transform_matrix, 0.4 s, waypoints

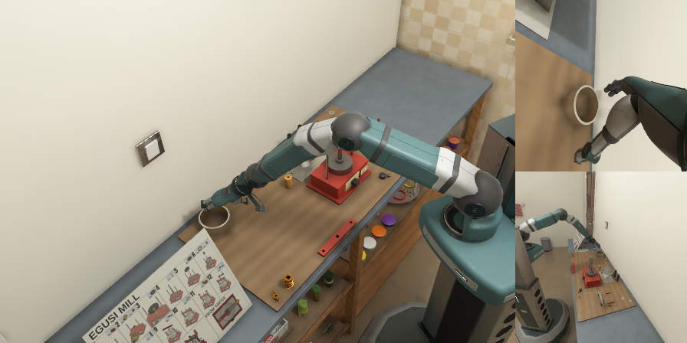R 562 -513 115, -12 -40 -91, 96 -27 -1, 96, tips 15 -22 117, 21 116 118, 4 117 119. Base. Camera 809 574 1378, -23 -67 -71, -91 40 -8
matrix: 0.236 0.964 -0.123 0.562 0.877 -0.266 -0.401 -0.513 -0.419 -0.013 -0.908 0.115; gripper: 0.096; thumb: 0.015 -0.022 0.117; index: 0.021 0.116 0.118; middle: 0.004 0.117 0.119
base: 0.000 0.000 0.000

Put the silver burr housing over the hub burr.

matrix: 0.213 0.972 -0.096 0.611 0.882 -0.234 -0.410 -0.516 -0.421 0.003 -0.907 0.100; thumb: 0.015 -0.023 0.117
